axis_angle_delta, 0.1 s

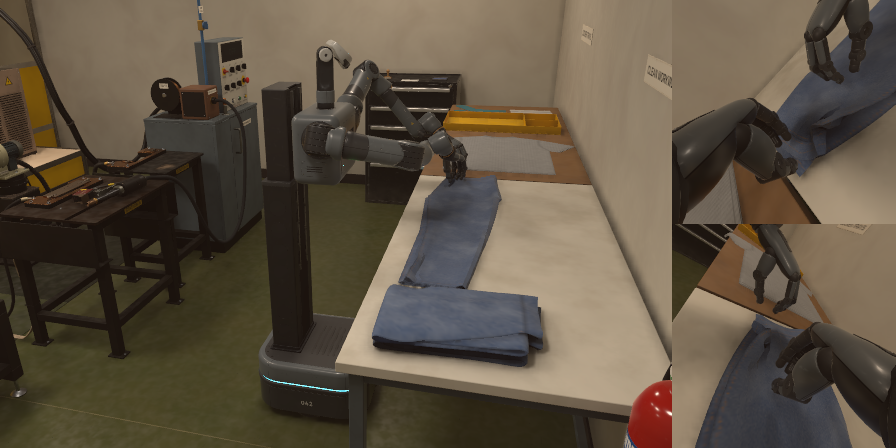R 486 322 884, 6 14 -99, 46 87 15, 16, tips 17 30 124, 25 63 125, 6 63 124, -14 63 121. L 479 497 888, 19 -9 -98, -89 41 -21, 27, tips 17 -25 123, 25 -68 124, 6 -69 124, -15 -69 121. Base. Camera 600 -1950 1590, -24 90 -37, 97 25 -2

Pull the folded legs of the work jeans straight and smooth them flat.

right position: 2.4 1.3 0.2; rotation: 0.55 -0.31 0.78 5.8; thumb: 0.0 0.0 0.0; index: 0.0 0.0 0.0; middle: 0.0 0.0 0.0; ring: 0.0 0.0 0.0
left position: -0.6 -0.7 0.3; rotation: -0.42 -0.90 0.12 3.8; gripper: 3.3; thumb: 0.0 0.3 0.0; index: 0.0 -0.3 0.0; middle: 0.0 -0.2 0.0; ring: 0.0 -0.3 0.0
